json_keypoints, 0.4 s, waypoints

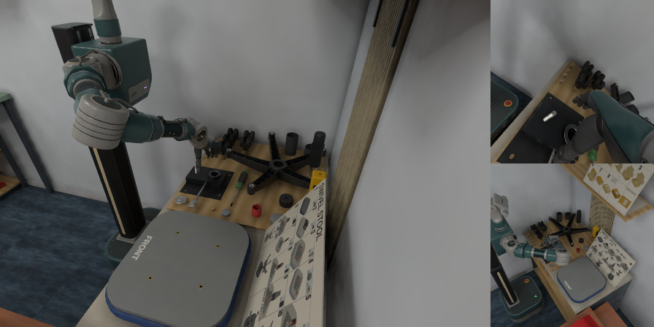R 375 -29 823, 0 -1 -100, 0 100 -1, 96, tips 15 -12 123, 21 106 124, 4 106 125, -13 107 122, -28 104 102. Base. Camera 741 -842 1429, -20 80 -57, 97 25 2
{"arm": {"points": [374.8, -28.1, 942.8, 374.2, -87.2, 823.3, 374.8, 28.8, 822.3], "thumb": [15.0, -12.0, 123.1], "index": [21.1, 105.7, 124.2], "middle": [4.0, 106.3, 125.3], "ring": [-12.5, 106.8, 121.6], "little": [-28.2, 104.4, 102.2]}, "base": [0.0, 0.0, 0.000]}

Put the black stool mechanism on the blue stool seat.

{"arm": {"points": [373.2, -28.2, 868.0, 372.9, -87.2, 748.5, 373.6, 28.8, 747.6], "thumb": [14.9, -11.9, 123.1], "index": [21.1, 105.6, 124.2], "middle": [3.9, 106.2, 125.3], "ring": [-12.6, 106.7, 121.6], "little": [-28.2, 104.3, 102.2]}, "base": [-0.1, -0.2, 0.000]}
